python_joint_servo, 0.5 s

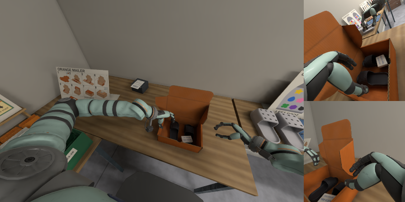R joints 64 82 -96 115 56 24 59, 430 -176 975, -4 82 -57, 94 23 26, 18, tips 13 23 104, 18 54 105, 3 53 105. L joints 51 57 -61 126 57 -52 57, 408 59 953, 3 -26 -97, -71 67 -20, 54, tips 13 -6 104, 18 -73 105, 3 -72 106. Torso joints 295. Base. Camera 110 28 1426, 65 25 -71, 33 -94 -3
right.servo_j([1.119, 1.428, -1.675, 1.999, 0.976, 0.425, 1.026])
right.gripper.move(0.018)
right.move_thumb(0.013, 0.023, 0.104)
right.move_index(0.018, 0.054, 0.105)
right.move_middle(0.003, 0.053, 0.105)
left.servo_j([0.883, 0.999, -1.065, 2.191, 1.001, -0.904, 1.000])
left.gripper.move(0.054)
left.move_thumb(0.013, -0.006, 0.104)
left.move_index(0.018, -0.073, 0.105)
left.move_middle(0.003, -0.072, 0.106)
torso.move(0.295)
base.move(0.000, 0.000, 0.000)

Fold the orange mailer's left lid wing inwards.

right.servo_j([0.912, 1.368, -1.292, 2.120, 1.202, -0.124, 0.769])
right.gripper.move(0.003)
right.move_thumb(0.012, 0.030, 0.104)
right.move_index(0.018, 0.047, 0.105)
right.move_middle(0.003, 0.044, 0.105)
left.servo_j([0.732, 1.302, -1.081, 2.136, 1.089, -0.147, 0.616])
left.move_index(0.018, -0.072, 0.105)
left.move_middle(0.003, -0.073, 0.106)
